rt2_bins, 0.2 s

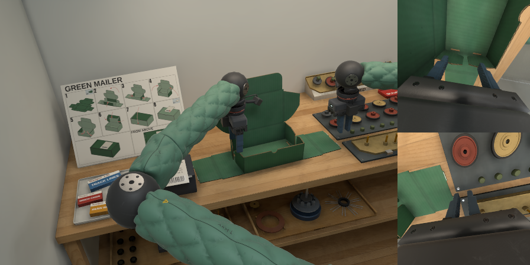R 760 -220 48, -1 -4 -100, -15 -99 4, 18. L 828 170 81, 1 1 -100, -99 17 -1, 70. Base. Camera -68 590 777, 80 -26 -55, -37 -92 -10

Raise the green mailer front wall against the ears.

0 128 127 120 118 129 129 129 128 127 128 128 128 128 90 128 128 128
